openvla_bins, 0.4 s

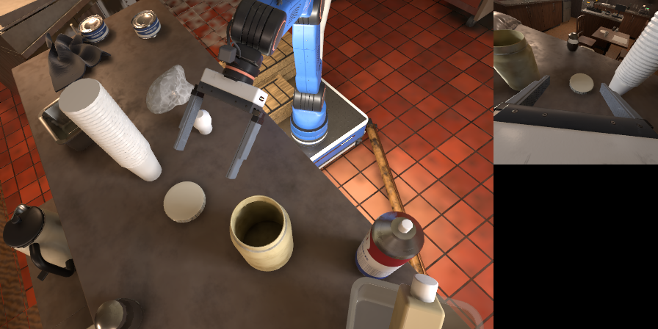R -85 -14 629, -39 91 15, -82 -42 39, 128. Camera 1791, -16 -48 -86

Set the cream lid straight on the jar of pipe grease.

85 143 130 123 128 143 255
